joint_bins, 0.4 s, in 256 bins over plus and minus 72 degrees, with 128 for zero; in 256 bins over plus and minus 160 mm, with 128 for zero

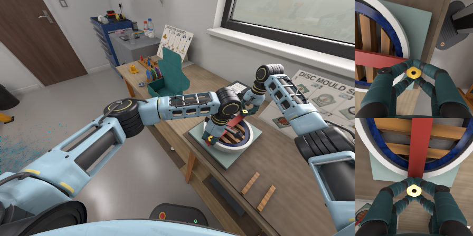R joints 69 29 -50 53 57 -101 -37, 612 -300 96, 0 0 -100, 62 79 0, 0, tips 19 -6 130, 19 6 130, -19 8 130, -19 -5 130. L joints 78 -4 -82 77 76 -96 46, 421 -108 96, 0 0 -100, -83 56 0, 0, tips 19 5 130, 19 -7 130, -19 -6 130, -19 7 130. Torso joints 680. Base. Camera 133 7 557, 65 8 -76, 12 -99 0

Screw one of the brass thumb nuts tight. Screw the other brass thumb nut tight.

124 125 140 128 118 124 216 1 128 128 128 128 128 128 128 127 129 128 128 128 132 128 123 128 133 132 38 0 128 128 128 128 128 128 128 128 128 128 128 128 127 128 128 128
